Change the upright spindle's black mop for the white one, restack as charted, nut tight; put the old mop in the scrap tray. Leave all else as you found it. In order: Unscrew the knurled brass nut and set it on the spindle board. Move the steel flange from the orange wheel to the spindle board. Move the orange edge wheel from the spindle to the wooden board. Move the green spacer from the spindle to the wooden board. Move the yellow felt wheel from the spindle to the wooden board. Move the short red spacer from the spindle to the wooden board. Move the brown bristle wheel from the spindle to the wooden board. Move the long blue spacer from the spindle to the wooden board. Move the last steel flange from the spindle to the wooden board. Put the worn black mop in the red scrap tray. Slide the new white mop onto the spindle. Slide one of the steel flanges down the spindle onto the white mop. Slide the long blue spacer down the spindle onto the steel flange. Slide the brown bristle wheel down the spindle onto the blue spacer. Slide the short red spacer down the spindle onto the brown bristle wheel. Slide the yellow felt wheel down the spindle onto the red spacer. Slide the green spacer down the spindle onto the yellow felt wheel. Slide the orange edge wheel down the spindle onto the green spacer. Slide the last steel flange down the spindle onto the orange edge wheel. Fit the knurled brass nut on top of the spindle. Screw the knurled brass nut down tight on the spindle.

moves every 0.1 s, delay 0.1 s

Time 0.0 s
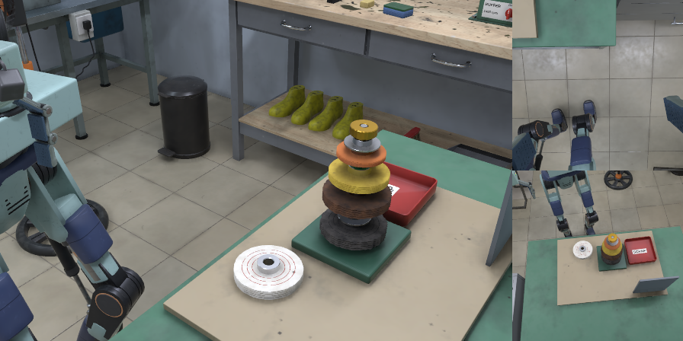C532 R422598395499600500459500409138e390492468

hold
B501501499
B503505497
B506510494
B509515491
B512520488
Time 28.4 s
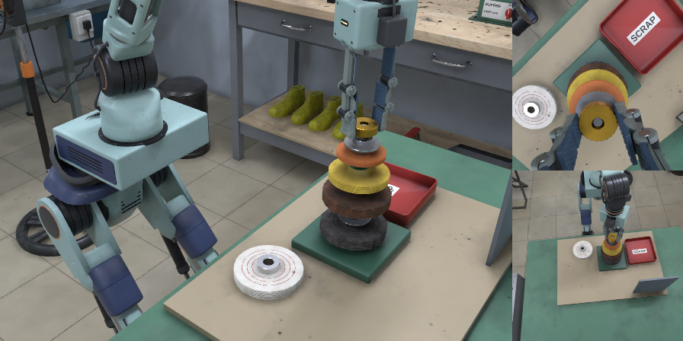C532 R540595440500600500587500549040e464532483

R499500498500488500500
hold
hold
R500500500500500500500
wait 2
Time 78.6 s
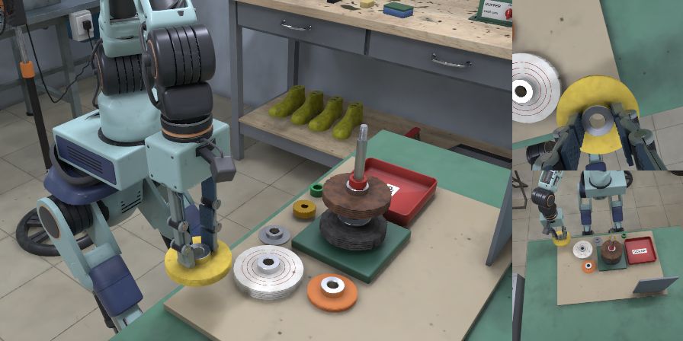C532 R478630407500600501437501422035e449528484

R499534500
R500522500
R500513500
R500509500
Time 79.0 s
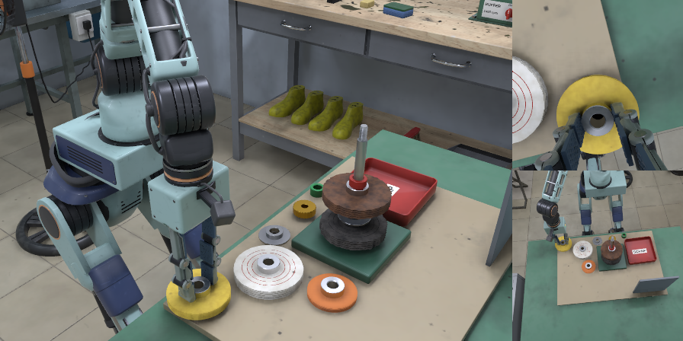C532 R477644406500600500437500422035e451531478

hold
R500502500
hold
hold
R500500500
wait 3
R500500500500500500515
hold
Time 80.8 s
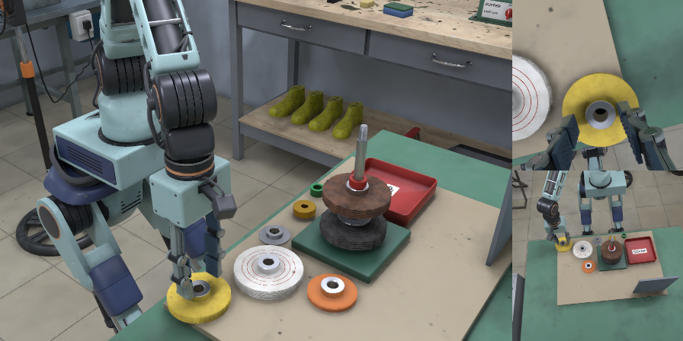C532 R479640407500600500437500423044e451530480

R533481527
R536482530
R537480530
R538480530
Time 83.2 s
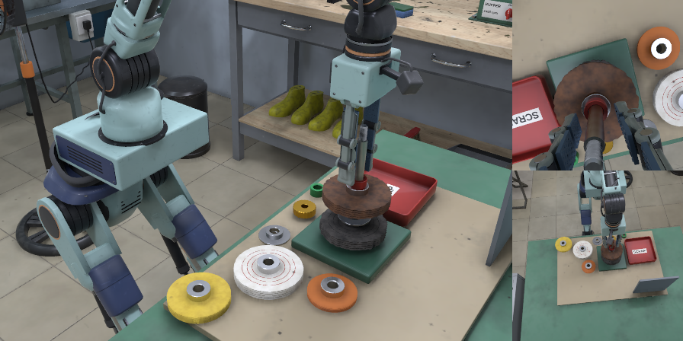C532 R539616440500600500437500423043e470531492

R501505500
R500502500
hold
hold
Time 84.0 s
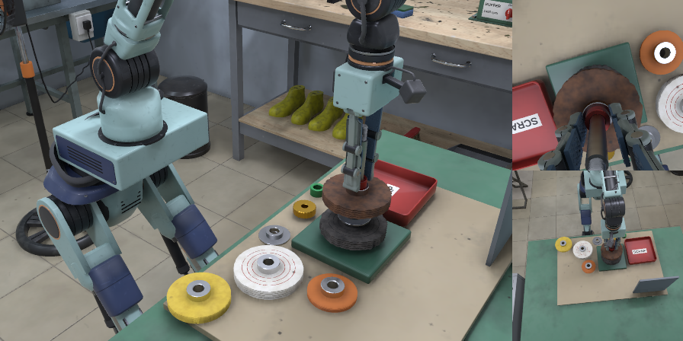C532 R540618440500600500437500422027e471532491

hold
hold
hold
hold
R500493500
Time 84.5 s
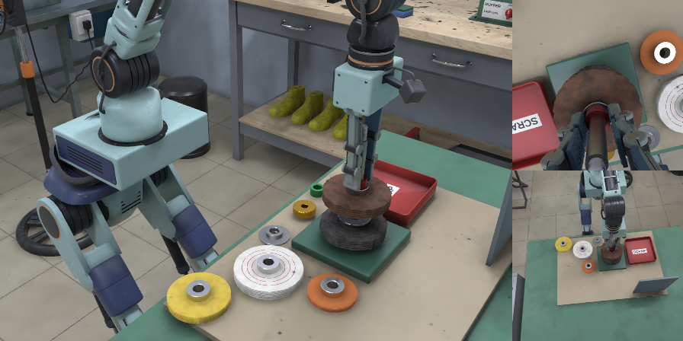C532 R540618440500600500437500422027e470532491

R500484500
R500470500
R500459500
R500452500
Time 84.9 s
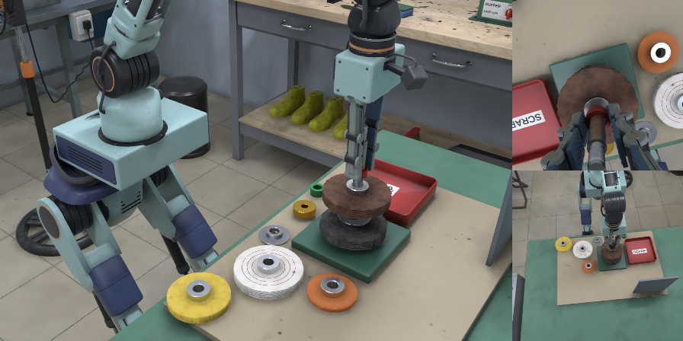C532 R540611440500600500437500423027e470531492

R500451501
R500456503
R499465508
R499484519
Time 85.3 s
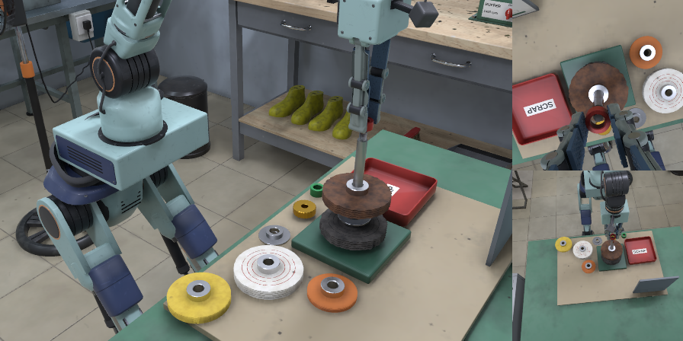C532 R540591440500600500437500423027e470531493

R500503530
R500518540
R499526546
R499528548
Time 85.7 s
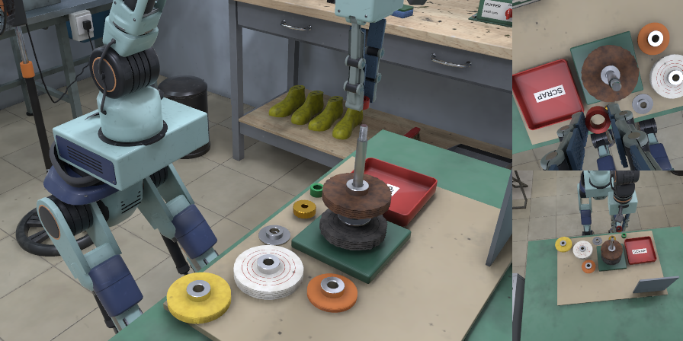C532 R540590452500600500437500423027e466526500

R499529547
R499532546
R499535543
R499539537
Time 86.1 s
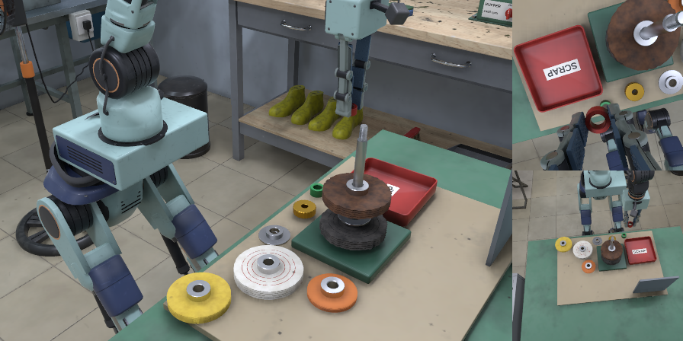C532 R539603473500600499437500423027e459522509

R500544532
R500549525
R500552518
R500552510
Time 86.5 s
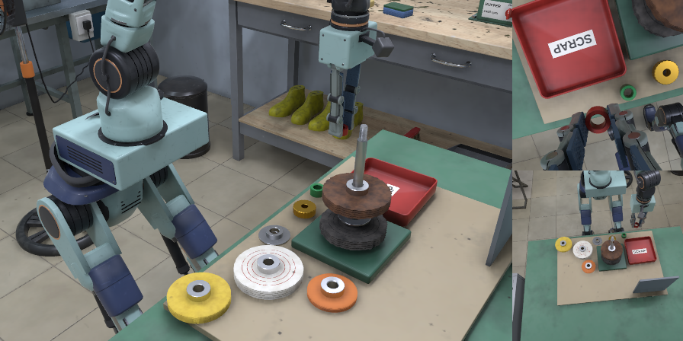C532 R539622487500600499437500422027e460522511

R500550505
R500539502
R500528500
R499517500
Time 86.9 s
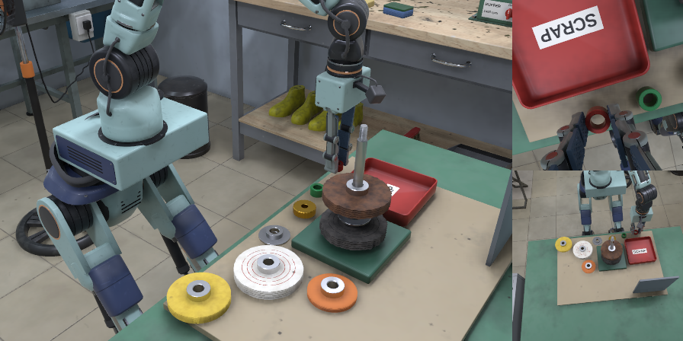C532 R539643490500600500437500422027e468525509

R499510500
R500504500
hold
hold
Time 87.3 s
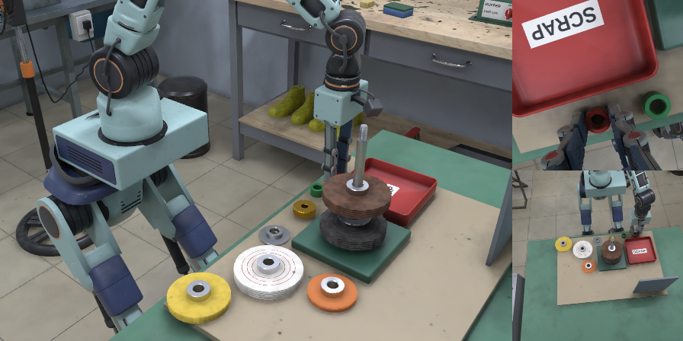C532 R539648490500600500437500422027e470526508

R500500500
hold
hold
hold
R500500500500500500516
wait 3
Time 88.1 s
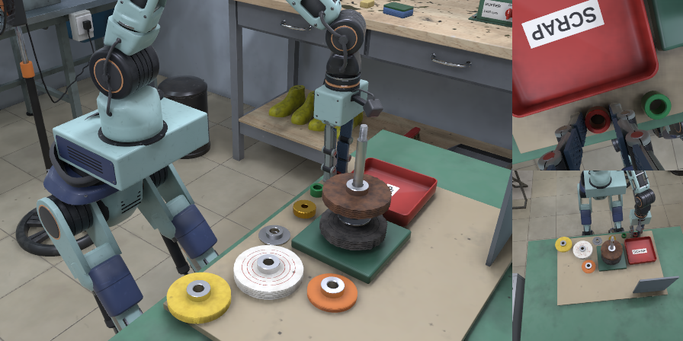C532 R539648490500600500437500422036e470526508

R500498500
R500493500
R501484498500500500507
R501473492
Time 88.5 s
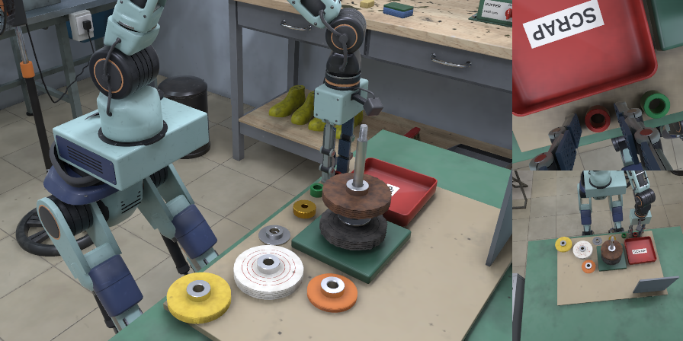C532 R539647490500600500437500422043e469526508

R501466483
R501463472
R499464464
R495467459
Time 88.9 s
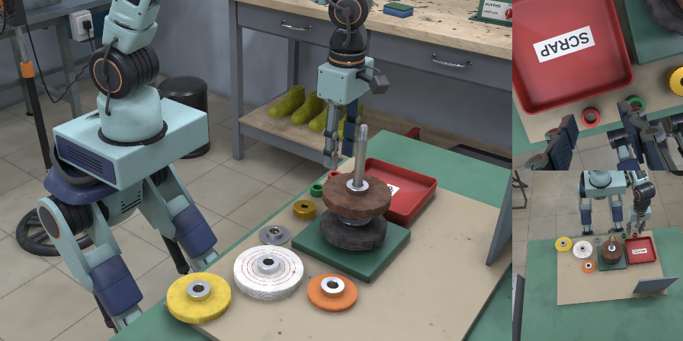C532 R539633483500600500437500422050e465524508

R490472456
R487477453
R486481455
R486483458
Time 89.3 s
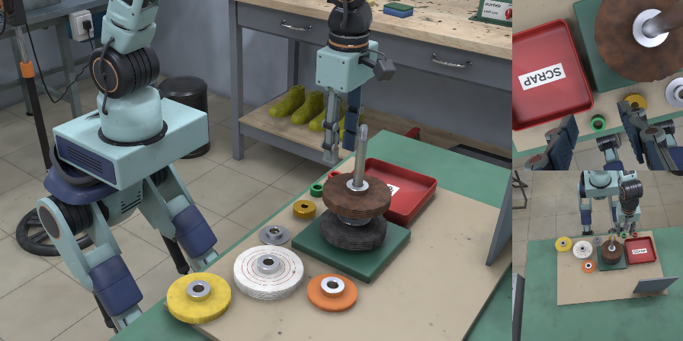C532 R535621464500600500437500422050e462524504

R487486465
R491491476
R496495487
R499498495
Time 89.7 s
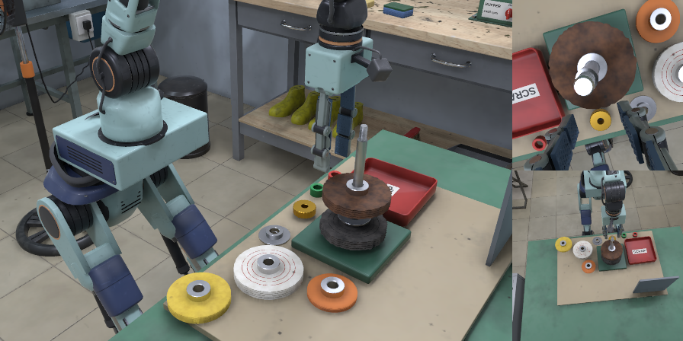C532 R530614449500600500437501422050e461524500

hold
R500500500
hold
R501501499
R505503496
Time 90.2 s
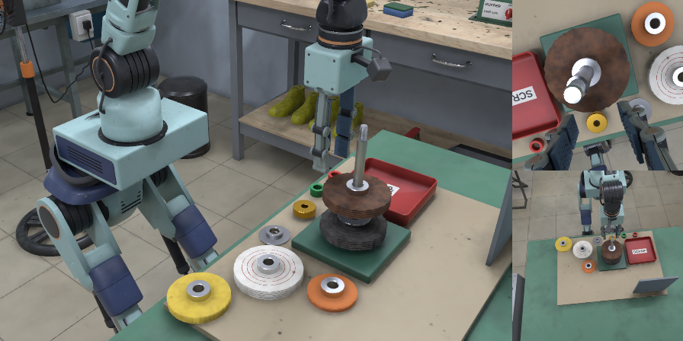C532 R530614448500600500437500423050e461525500

R511505492
R518507486
R520509484
R517511486
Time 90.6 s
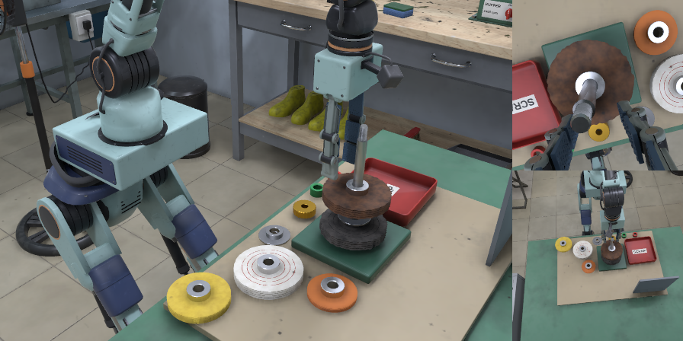C532 R534616444500600500437500422050e466528496

R511510491
R506510495
R502508498
R501504500
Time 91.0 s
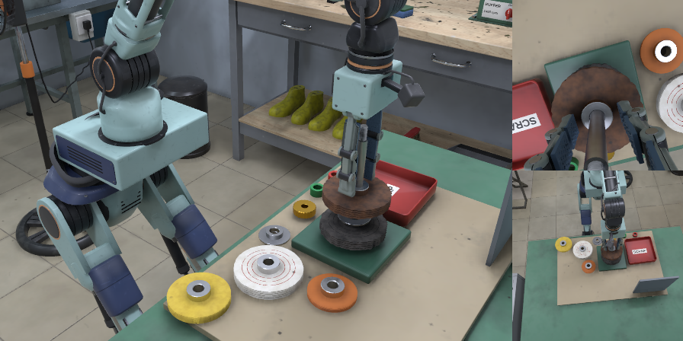C532 R540620440500600500437500423050e471532491

R500501500
hold
R499500500500499500460
R500500500500499500460
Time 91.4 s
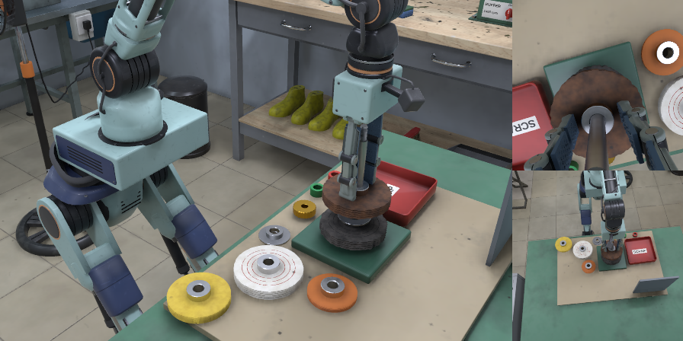C532 R540621440500600500437500422050e471532491

R500500500500500500460
R500500500500500500460
R500500500500500500490
R500500500500500500490
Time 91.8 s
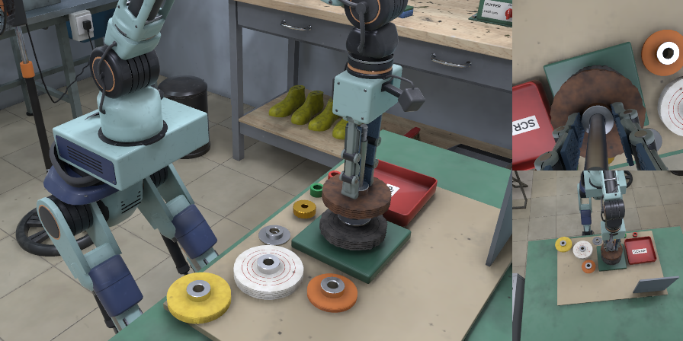C532 R540621440500600500437500422035e471532491

R500500500500500500490
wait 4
R500494500
R500485500
R500472500
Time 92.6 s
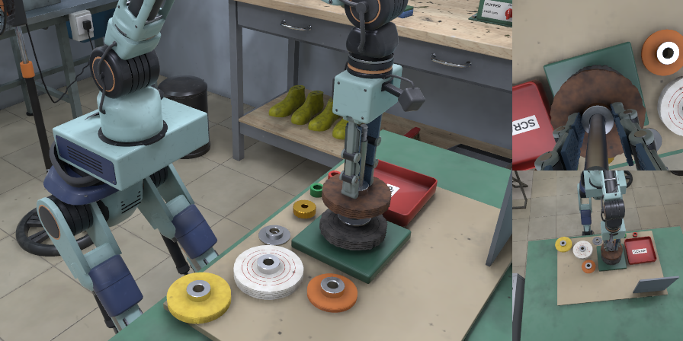C532 R540621440500600500437500422035e471532491

R500461500
R500454500
R500451500
R499450500
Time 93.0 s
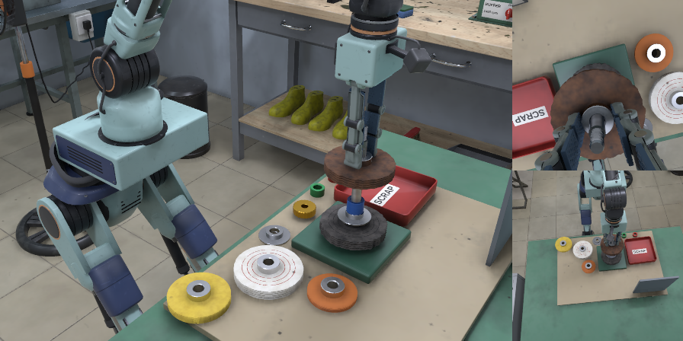C532 R540605440500600500437500422035e470530493

R499451499
R496457495
R494467490
R488485479
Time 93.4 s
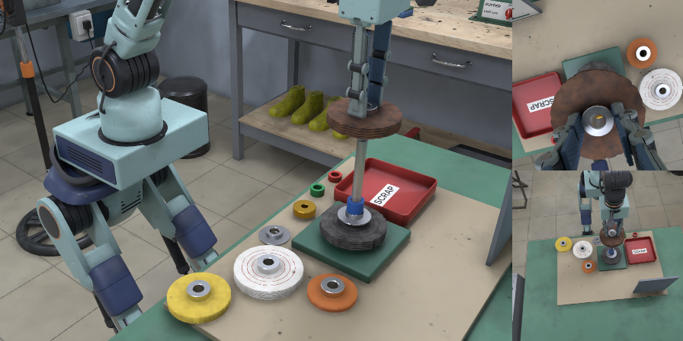C532 R539584439500600500437500422035e471532492

R482502470
R478515463
R477521460
R476524459
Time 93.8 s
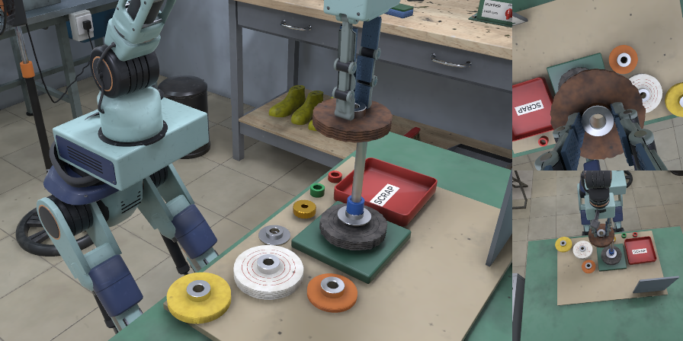C532 R532583427500600500437500422035e470534486

R475525459
R475525460
R476528462
R479532464
